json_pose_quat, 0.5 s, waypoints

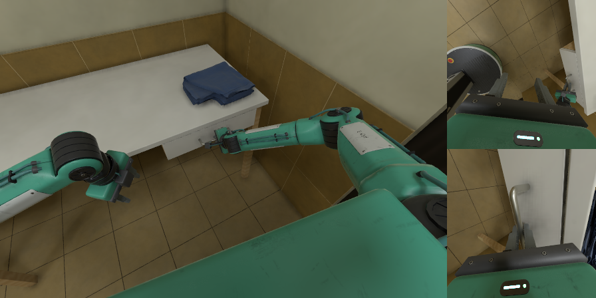R 737 -214 702, 75 12 -65, 64 10 76, 12. L 454 131 935, 18 -10 -98, 84 -51 20, 60. Base. Head -20 52. Camera 126 -26 1431, 58 -21 -79, -34 -94 0
{"right": {"position": [0.737, -0.214, 0.702], "rotation": [0.273, 0.590, 0.690, 0.319], "gripper": 0.012}, "left": {"position": [0.454, 0.131, 0.935], "rotation": [0.089, 0.867, 0.487, 0.052], "gripper": 0.060}, "base": [0.000, 0.000, 0.000], "head": [-0.350, 0.901]}

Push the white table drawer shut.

{"right": {"position": [0.738, -0.214, 0.700], "rotation": [0.272, 0.594, 0.687, 0.319], "gripper": 0.030}, "head": [-0.349, 0.901]}
